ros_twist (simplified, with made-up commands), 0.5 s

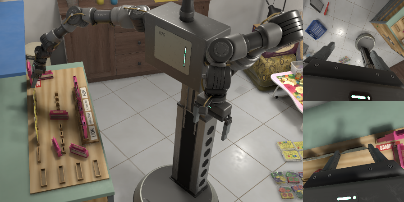R 435 -806 128, 37 -21 -91, -49 -87 0, 86. L 409 433 572, 0 0 -100, 0 -100 0, 110. Base. Camera 1228 952 1439, -56 -55 -62, -71 70 2

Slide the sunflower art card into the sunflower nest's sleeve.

right_twist: {linear: {x: -0.001, y: 0.002, z: 0.032}, angular: {x: 0.00, y: 0.00, z: 0.00}}
right_gripper: {position: 0.083}
left_twist: {linear: {x: 0.000, y: 0.000, z: 0.000}, angular: {x: 0.00, y: 0.00, z: 0.00}}
left_gripper: {position: 0.110}
cmd_vel: {linear: {x: 0.000, y: 0.000}, angular: {z: 0.000}}
